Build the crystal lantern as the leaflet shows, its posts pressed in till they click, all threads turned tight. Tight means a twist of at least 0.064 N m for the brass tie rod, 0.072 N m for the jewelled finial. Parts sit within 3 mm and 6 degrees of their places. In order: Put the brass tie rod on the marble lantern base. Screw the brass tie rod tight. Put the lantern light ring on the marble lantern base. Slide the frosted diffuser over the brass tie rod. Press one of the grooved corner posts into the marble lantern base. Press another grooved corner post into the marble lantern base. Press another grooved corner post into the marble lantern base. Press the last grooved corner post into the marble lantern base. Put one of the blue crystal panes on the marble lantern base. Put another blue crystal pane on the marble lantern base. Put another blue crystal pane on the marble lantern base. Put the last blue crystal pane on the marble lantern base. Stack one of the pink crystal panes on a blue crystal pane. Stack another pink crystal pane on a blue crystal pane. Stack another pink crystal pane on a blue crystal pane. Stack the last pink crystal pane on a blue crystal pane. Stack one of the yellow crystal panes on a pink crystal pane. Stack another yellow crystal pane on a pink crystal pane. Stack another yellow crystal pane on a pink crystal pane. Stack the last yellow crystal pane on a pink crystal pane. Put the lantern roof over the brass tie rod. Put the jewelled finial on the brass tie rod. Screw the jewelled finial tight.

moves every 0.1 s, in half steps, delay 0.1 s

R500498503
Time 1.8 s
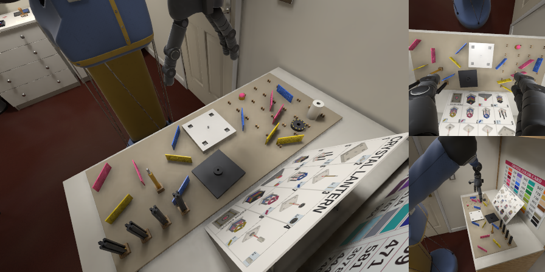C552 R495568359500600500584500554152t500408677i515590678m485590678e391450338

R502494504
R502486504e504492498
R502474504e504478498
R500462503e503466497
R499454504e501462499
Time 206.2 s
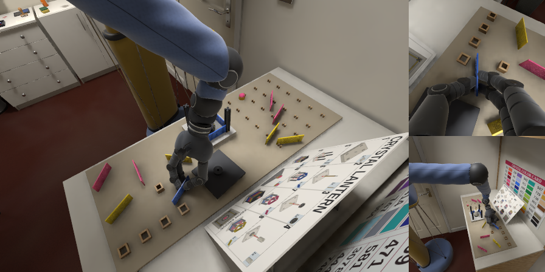C552 R475639313468584457415494552000t500489675i515509677m485509677e429489338

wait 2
R499486504
R500476506
R501472513503494499500
R501470524503486499500
R503458551505472498500e474464494
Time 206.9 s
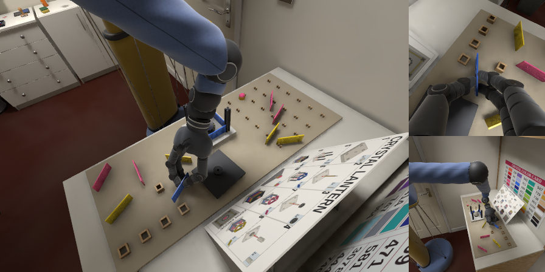C552 R475635314469585457413494550000t500489675i515509677m485509677e427486338

R505444573505458498500
R507432591503448497500e438472488
R507428600503444497500e423488487
R507426600501442498500e435476491
R508426598496440499500e460466497
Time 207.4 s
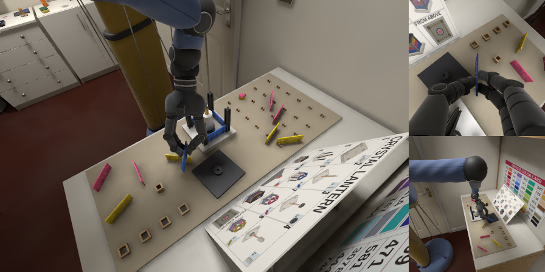C552 R478620335491587451401495509000t500489675i515509677m485509677e415477335

R509428601492440499500e478468500
R509430601489444500500e487470501
R507440589489450500500e499478504
R504456575488458502500
R506478556489470500500
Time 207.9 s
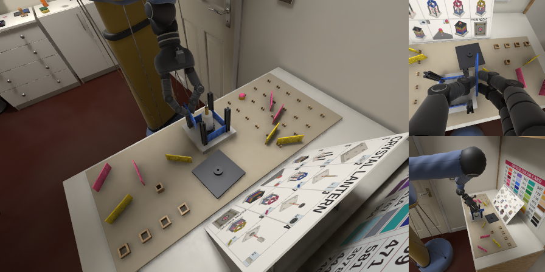C552 R481603359518583447409494460000t500489675i515509677m485509677e411468336

R505500541491480501500
R502514522496488500500
R500518511
R498514506
R498506506
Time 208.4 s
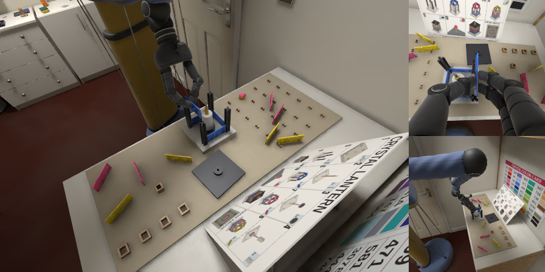C552 R482605366525580446415491448000t500489675i515509677m485509677e417470337

R500500506
hold
hold
hold
hold
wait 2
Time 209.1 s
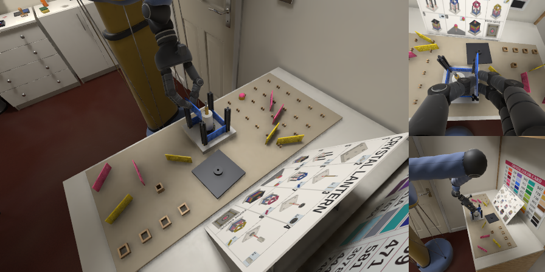C552 R482605366525580446415492448000t500489675i515509677m485509677e417472336

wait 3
R502496505
hold
hold
R499498504
hold
R499500504497502501500
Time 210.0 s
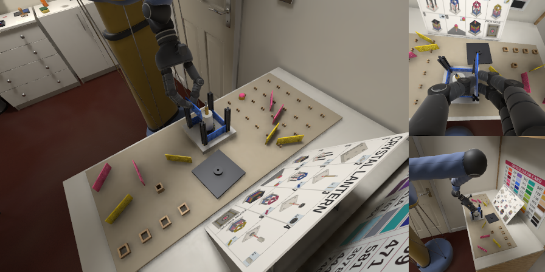C552 R482605366525580446415492448000t500489675i515509677m485509677e418471337

R500500504
R502502505497502501500
R500502504
R499504504
R499504504
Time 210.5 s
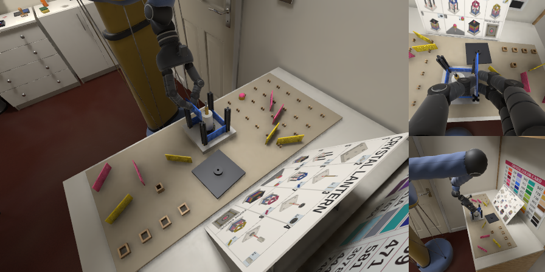C552 R482606366524580444414490450000t500489675i515509677m485509677e422472337

R497502507
R496502509501500503500
R496504509505500504500
R497504507507500505500
R498506506507500505500
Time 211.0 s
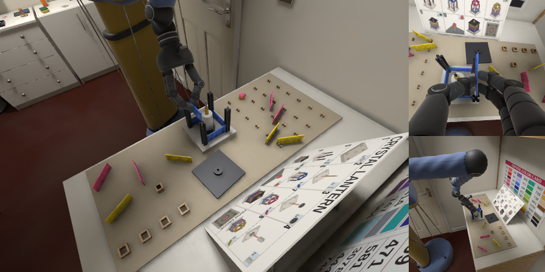C552 R482607366523581445414490450000t500489675i515509677m485508677e421472337

R498506506507500505500
R497506507
R497508507504500501500
hold
hold
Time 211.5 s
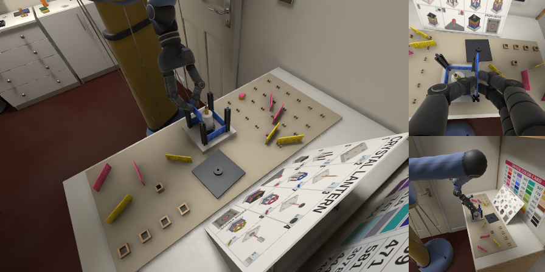C552 R483607366521583449414490449000t500489675i515509677m485509677e417472336

R495502507498500499500
R497496507495500496500
R497490507491500494500
R497486507491500494500e518498503
Re510494502
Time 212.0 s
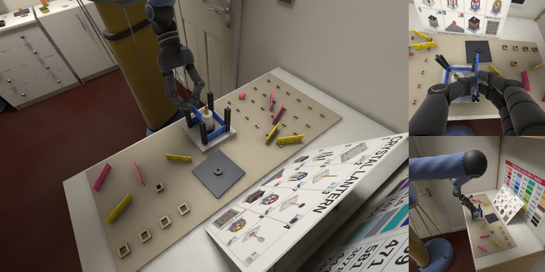C552 R482607366522581446414490449000t500489675i515509677m485509677e419472337

hold
R500498504
hold
hold
hold
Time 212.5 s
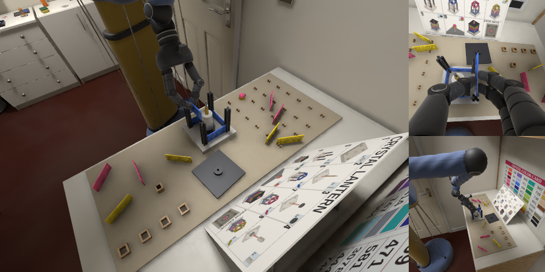C552 R482606366524580445414491450000t500489675i515509677m485509677e422471337

hold
hold
hold
R499498504
hold
R499502504
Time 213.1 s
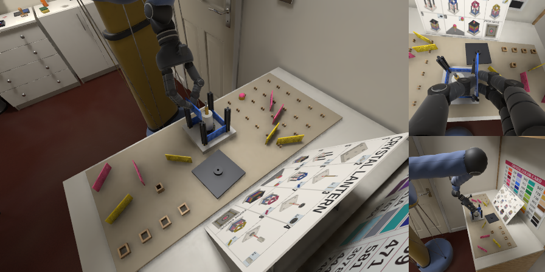C552 R482606366524580445414490450000t500489675i515509677m485509677e422471337

R499504504
R499504504
R498502506
R497502507
R496500509501498503500
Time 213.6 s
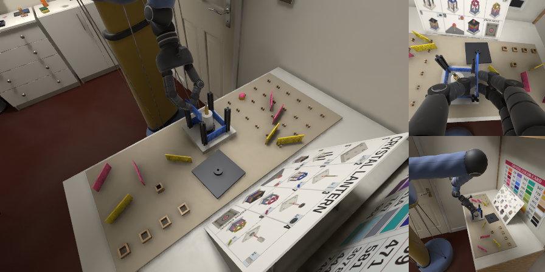C552 R482607366524580445414491450000t500489675i515509677m485509677e421472337

R499500508503498503500
R500498504507500505500
R502500501509500506500
R502502501507500503500
R501502503506500502500
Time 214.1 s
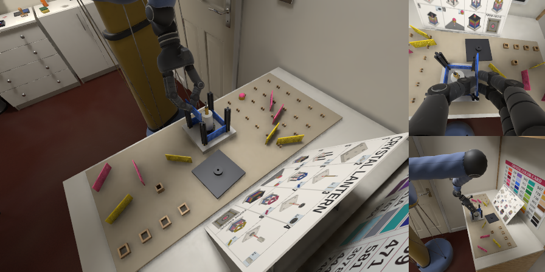C552 R482608366521583449415490449000t500489675i515509677m485509677e418472336

hold
R500496504500500500500
hold
hold
R499508504
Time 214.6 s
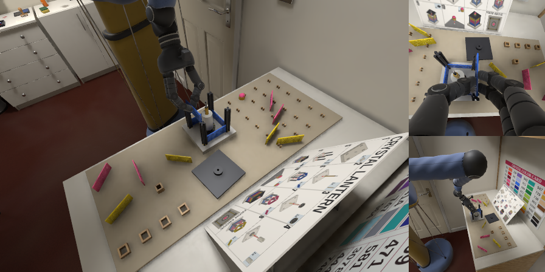C552 R482609366520584450415490448000t500489675i515509677m485509677e416472336

R499520504
R501538503e478556491
R501552503e470574490
R499562504e469578492
R500564504e464582494
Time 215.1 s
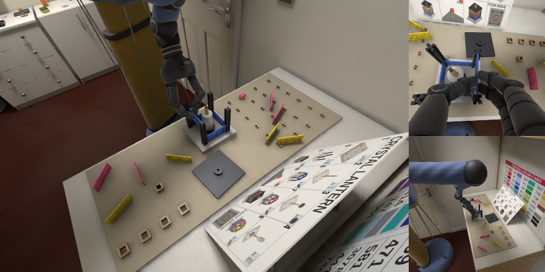C552 R482618366520584450415490449000t500489675i515509677m485509677e414481335

R500560504e462576498
R499552504e461564500
R499540504e459556501
R500526504e462544502
R500516504
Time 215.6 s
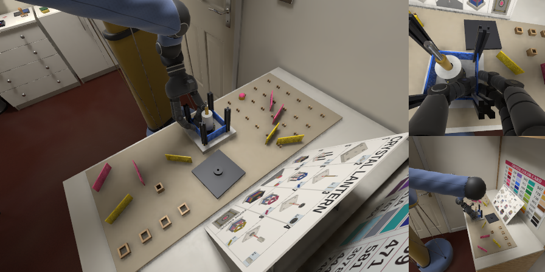C552 R482633365520584450415489449000t500489675i515509677m485509677e409499335

R500512504
hold
hold
hold
R499496502
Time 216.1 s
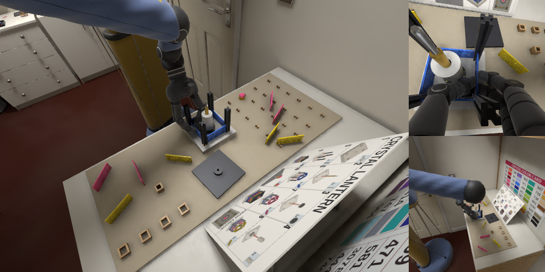C552 R482635366520584450415490448000t500489675i515509677m485509677e407503335

R497494501t500516493i500487495m500487495
Rt500505498i500496499m500495499
Rt500499500i500501500m500501500
Rt500498500i500502500m500502500
Rt500499499
hold
